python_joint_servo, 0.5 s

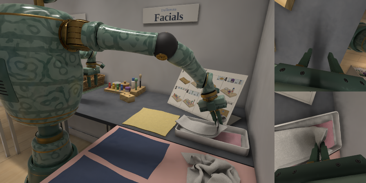R joints 82 78 -115 61 94 -60 12, 349 -750 81, -1 -42 -91, -1 -91 42, 7. L joints 70 23 -81 110 107 -119 34, 383 55 142, 1 1 -100, -100 0 -1, 50. Torso joints 375. Base. Camera -417 -749 448, 83 47 -31, 49 -87 1
right.servo_j([1.435, 1.370, -2.006, 1.062, 1.633, -1.042, 0.217])
right.gripper.move(0.007)
left.servo_j([1.215, 0.400, -1.414, 1.918, 1.875, -2.084, 0.596])
left.gripper.move(0.050)
torso.move(0.375)
base.move(0.000, 0.000, 0.000)

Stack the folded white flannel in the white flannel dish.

right.servo_j([1.280, 1.247, -2.013, 0.802, 1.691, -0.873, 0.085])
right.gripper.move(0.005)
